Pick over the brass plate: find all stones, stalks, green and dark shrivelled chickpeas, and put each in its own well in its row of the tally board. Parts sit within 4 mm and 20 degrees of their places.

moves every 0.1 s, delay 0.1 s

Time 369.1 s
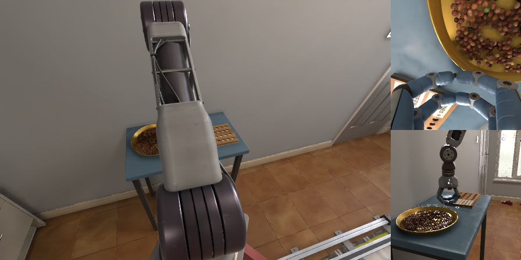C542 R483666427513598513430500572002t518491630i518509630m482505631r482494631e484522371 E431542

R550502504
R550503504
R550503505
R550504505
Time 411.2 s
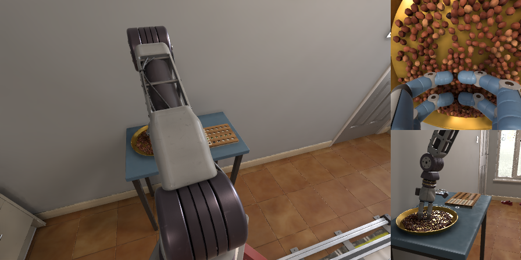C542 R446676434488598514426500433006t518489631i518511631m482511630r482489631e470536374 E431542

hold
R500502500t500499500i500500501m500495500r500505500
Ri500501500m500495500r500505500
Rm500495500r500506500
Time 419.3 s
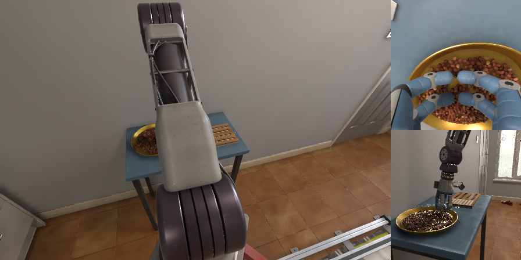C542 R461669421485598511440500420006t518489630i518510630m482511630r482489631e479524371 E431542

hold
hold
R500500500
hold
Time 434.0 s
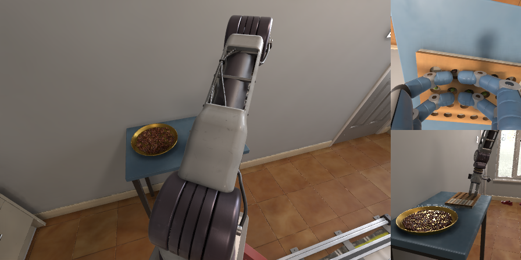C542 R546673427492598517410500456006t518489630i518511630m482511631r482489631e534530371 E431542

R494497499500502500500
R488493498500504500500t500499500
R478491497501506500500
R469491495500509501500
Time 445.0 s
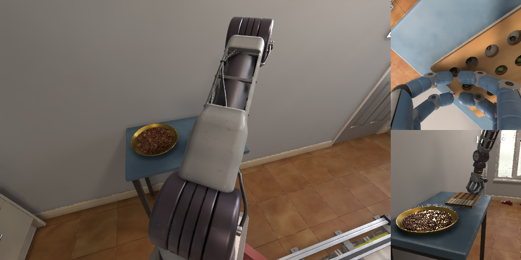C542 R557672430506598519405500530006t518489630i518511630m482511630r482489631e535530371 E431542

R500484499t500489500i500511500m500511500r500489500
R500487500t500489500i500512500m500512500r500488500
R500490501t500489500i500512500m500512500r500488500
R500495500t500489505i500512505m500512505r500488505
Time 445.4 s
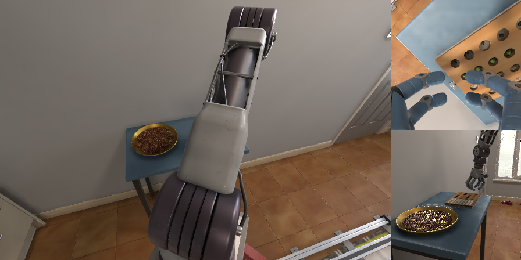C542 R557665430506598519405500530031t518476630i518523630m482523630r482477631e534525368 E431542

Rt500489509i500512509m500512509r500488509
Rt500490512i500510512m500508511r500492511
Rt500490511i500510511m500507510r500493510
R499500500499501500500t500491508i500510508m500510508r500490508
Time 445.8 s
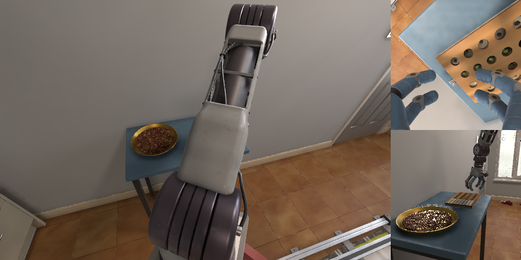C542 R557663430506598519405500530061t518462639i518538639m482538639r482462639e534524368 E431542

R498499501499504500500t500494504
R496497502500509500500t500498501r500495502
R493497503501516500500
R489498505500523500500t500499499
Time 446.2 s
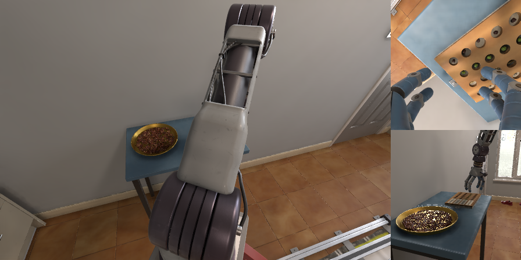C542 R556663431507598518407500536079t518453647i518548647m482548647r482452647e533524368 E431542

R485500506500526500500
R483501506500526500500
R485502505500523500500
R487503505500518500500
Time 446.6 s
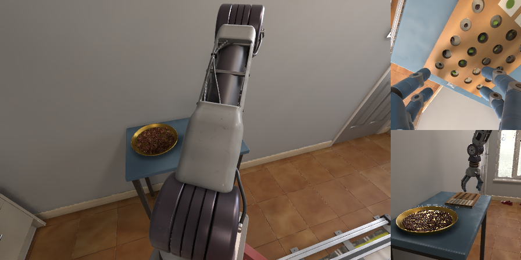C542 R550663433513598514426500567080t518452646i518548647m482548647r482452647e527524370 E431542

R490502503500512500500
R493501502500507500500
hold
hold
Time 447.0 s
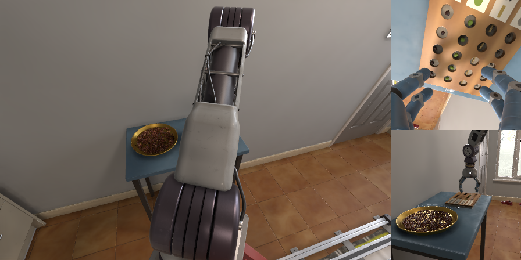C542 R546663434515598511441500581080t518452646i518548647m482548647r482452647e523526372 E431542

R500500500
hold
R500501500
R500505500503499502500
R500509500506499504500
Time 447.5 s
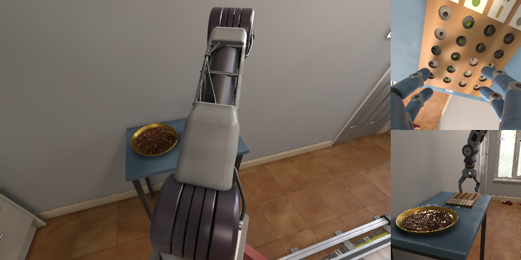C542 R545664435515598512441499581080t518452646i518548647m482548647r482452647e523526372 E431542

R500510500504499503500
R500509500
R500506500
R500504500
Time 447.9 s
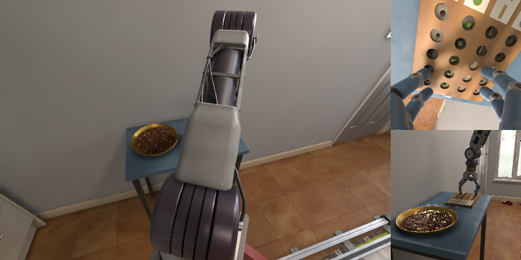C542 R545668434512598516440494580080t518452646i518548647m482548647r482452647e524528373 E431542

R499502501
R499501502
R499501502
R499501502t500500501
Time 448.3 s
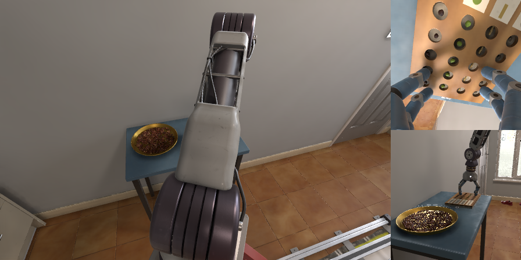C542 R545669435512598516440494580081t518452646i518548647m482548647r482452647e524529373 E431542

hold
R499500501
R499499501t500502500
R499496501
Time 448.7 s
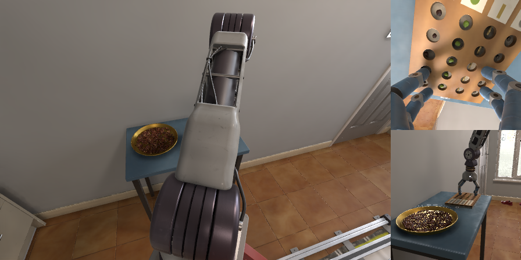C542 R545668435512598516440494580082t518451647i518548647m482548647r482452647e524529373 E431542

R500490500
R500485500
R500489500
R500496500
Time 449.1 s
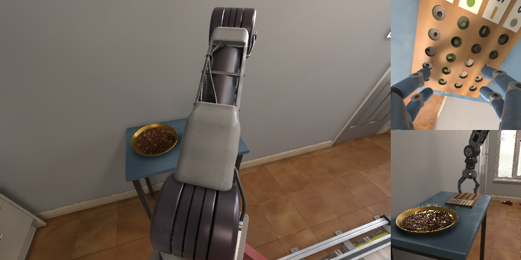C542 R545665436512598516440494580080t518452647i518548647m482548647r482452647e524526372 E431542

hold
hold
R497500498501504500500
R494501495501507500500
R492502494500508500500
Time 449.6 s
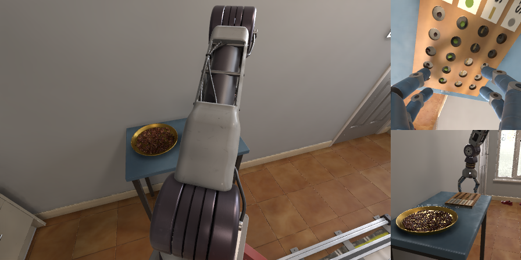C542 R544664435512598517442493581080t518452647i518548647m482548647r482452647e523525372 E431542

R492502494500509500500
R493501496500507500500
R496500498500504500500
R498500499
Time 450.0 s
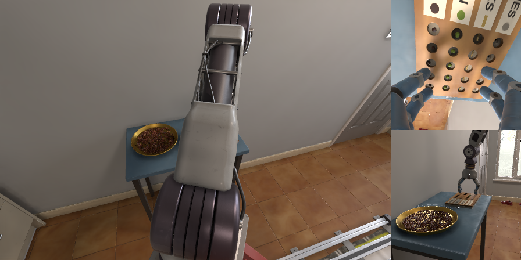C542 R541664433514598515452493587080t518452647i518548647m482548647r482452647e521524372 E431542

hold
hold
hold
R501504500
R501508499500500501500
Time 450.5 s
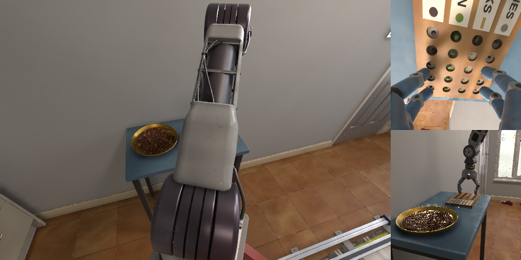C542 R540664433514598515453493588080t518452647i518548647m482548647r482452647e520524372 E431542

R501509499
R500508500
R500506501
R500503501
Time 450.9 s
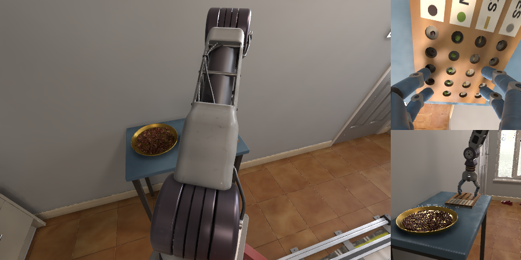C542 R541667432513598515453493588080t518452647i518548647m482548647r482452647e521526373 E431542

R499503501
R499503502
R499503502
R499503502
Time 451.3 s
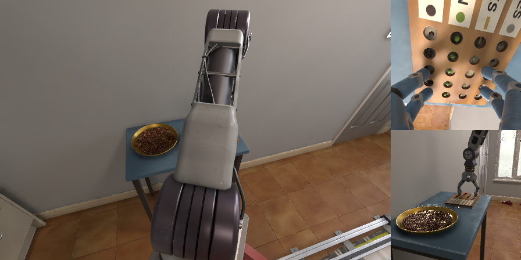C542 R540668433513598514453494588082t518451646i518548647m482548647r482452647e521527373 E431542

R499503502
R499502502
R499500502t500504501
R499496501
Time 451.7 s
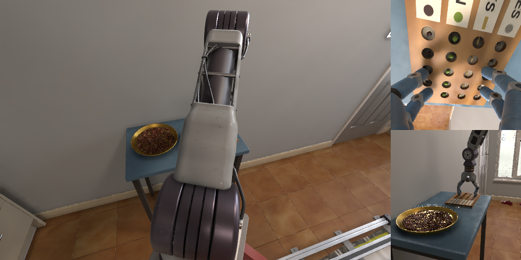C542 R540668433514598514453494588084t518449646i518548647m482548647r482452647e520528374 E431542

R500489500t500501500
R500485500t500499500
R500489500
hold
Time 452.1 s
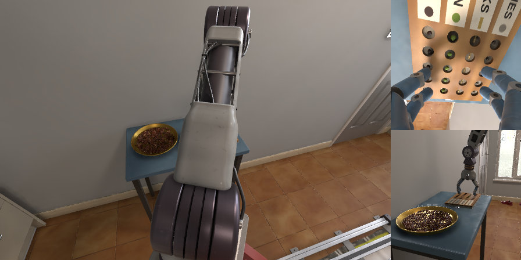C542 R540664434513598515453493588080t518453647i518548647m482548647r482452647e520524372 E431542

hold
R501491501499501500500
R501481502498501499500
R502471503498500498500
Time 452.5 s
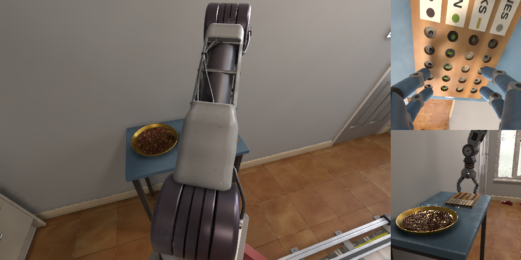C542 R540662434513598514454493588081t518452647i518548647m482548647r482452647e520523371 E431542

R503465504497500498500
R505461505497501499500
R506462506497501499500
R506468506
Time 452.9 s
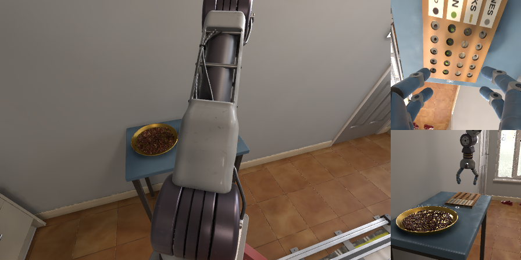C542 R541650435516598511454497589081t518452647i518548647m482548647r482452647e519515367 E431542

R505476506
R503487504
hold
hold
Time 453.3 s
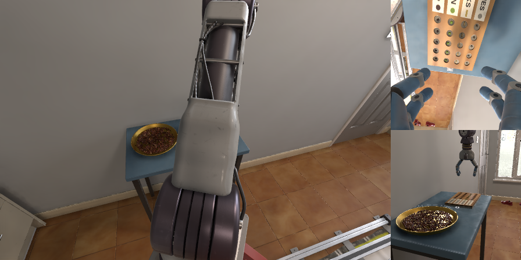C542 R544637438516598509455499589081t518452647i518548647m482548647r482452647e519511364 E431542

hold
hold
hold
hold
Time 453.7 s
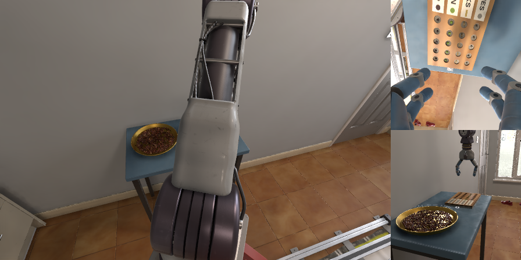C542 R544637438516598509455499589081t518452647i518548647m482548647r482452647e519511364 E431542

hold
hold
hold
hold
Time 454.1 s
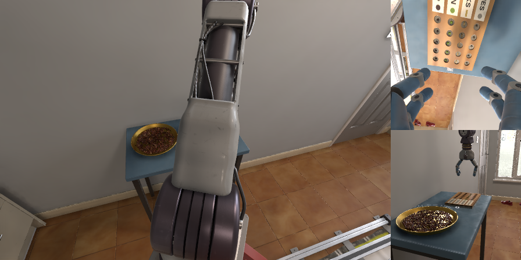C542 R544637438516598509455499589081t518452647i518548647m482548647r482452647e519511364 E431542

done
